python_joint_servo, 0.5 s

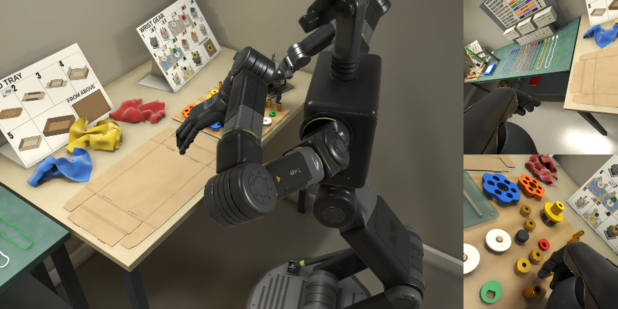R joints 49 108 -90 119 47 -16 44, 282 -488 45, 0 0 -100, 100 0 0, 30, tips 15 14 125, 15 75 126, 6 43 74, -10 40 67, -21 39 59. L joints 139 63 -86 140 -77 107 -87, 276 239 387, 0 1 -100, -94 -34 0, 96, tips 15 12 123, 21 -106 124, 4 -106 125, -13 -107 122, -28 -104 102. Torso joints 323. Base. Camera -34 1056 1069, 23 -74 -64, -96 -27 -3
right.servo_j([0.864, 1.888, -1.567, 2.082, 0.814, -0.279, 0.772])
right.gripper.move(0.030)
right.move_thumb(0.015, 0.014, 0.125)
right.move_index(0.015, 0.075, 0.126)
right.move_middle(0.006, 0.043, 0.074)
right.move_ring(-0.010, 0.040, 0.067)
right.move_little(-0.021, 0.039, 0.059)
left.servo_j([2.421, 1.107, -1.495, 2.445, -1.351, 1.873, -1.517])
left.gripper.move(0.096)
left.move_thumb(0.015, 0.012, 0.123)
left.move_index(0.021, -0.106, 0.124)
left.move_middle(0.004, -0.106, 0.125)
left.move_ring(-0.013, -0.107, 0.122)
left.move_little(-0.028, -0.104, 0.102)
torso.move(0.323)
base.move(0.000, 0.000, 0.000)

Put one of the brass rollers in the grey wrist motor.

right.servo_j([0.886, 1.875, -1.601, 2.073, 0.774, -0.277, 0.801])
right.gripper.move(0.019)
right.move_thumb(0.015, 0.023, 0.125)
right.move_index(0.015, 0.070, 0.125)
right.move_middle(0.007, 0.043, 0.074)
right.move_ring(-0.010, 0.041, 0.066)
